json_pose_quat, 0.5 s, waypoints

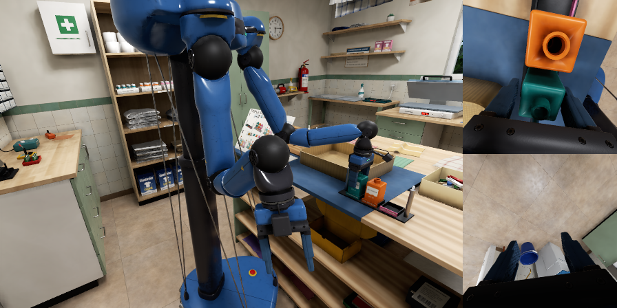R 326 -471 181, 22 -23 -95, 96 20 18, 69. L 555 141 70, 0 0 -100, -63 -78 0, 69. Base. Camera 346 -825 555, -32 87 -36, 95 32 -5
{"right": {"position": [0.326, -0.471, 0.181], "rotation": [0.162, 0.633, 0.757, -0.018], "gripper": 0.069}, "left": {"position": [0.555, 0.141, 0.070], "rotation": [0.001, 0.943, -0.334, 0.000], "gripper": 0.069}, "base": [0.000, 0.000, 0.000]}

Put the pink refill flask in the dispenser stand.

{"left": {"position": [0.556, 0.145, 0.110], "rotation": [-0.002, 0.943, -0.334, 0.008], "gripper": 0.068}}
